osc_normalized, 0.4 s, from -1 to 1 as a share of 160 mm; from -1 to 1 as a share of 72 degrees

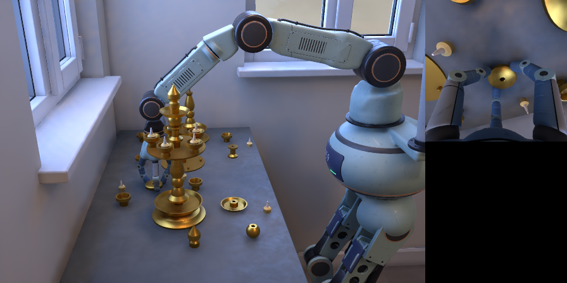R 632 0 14, 0 0 -100, 85 52 0, 45, tips 0 -19 145, 32 18 146, -31 18 146. Base. Camera 521 1183 648, -5 -92 -39, -100 5 -1

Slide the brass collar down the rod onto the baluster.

[-0.040, -0.073, 0.197, 0.001, 0.000, -0.017, 0.58, 0.000, 0.000, 0.000, 0.000, 0.000, 0.000, 0.000, 0.000, 0.000, 0.000, 0.000, 0.000]
